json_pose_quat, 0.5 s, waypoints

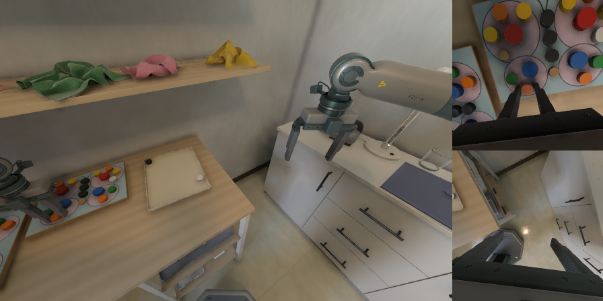R 516 -270 240, 0 0 -100, 0 -100 0, 128. L 401 643 31, 0 0 -100, 47 -88 0, 36. Base. Camera 139 3 585, 76 1 -65, 1 -100 0
{"right": {"position": [0.516, -0.270, 0.240], "rotation": [0.000, 1.000, 0.000, -0.001], "gripper": 0.128}, "left": {"position": [0.401, 0.643, 0.031], "rotation": [0.000, 0.970, 0.245, -0.002], "gripper": 0.036}, "base": [0.000, 0.000, 0.000]}

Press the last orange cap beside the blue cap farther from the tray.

{"left": {"position": [0.400, 0.643, 0.052], "rotation": [0.001, 0.970, 0.245, -0.002]}}
